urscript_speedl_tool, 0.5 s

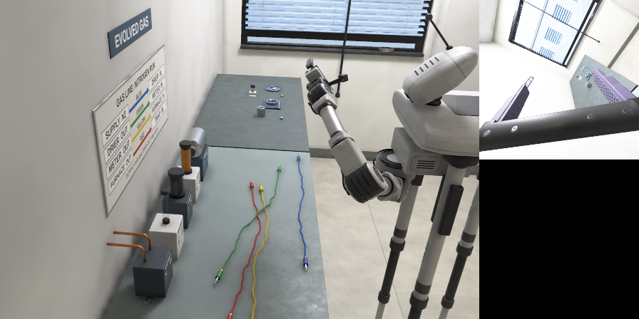R 304 469 1607, 14 -4 99, 61 79 -6, 110. Base. Camera 1812, 1 46 89, 100 -2 0

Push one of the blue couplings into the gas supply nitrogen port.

speedl(in_tool([0.033, -0.156, -0.143, 1.12, -0.29, -0.09]), a=5)
rq_move(0)
set_base([0.000, 0.000, 0.000])
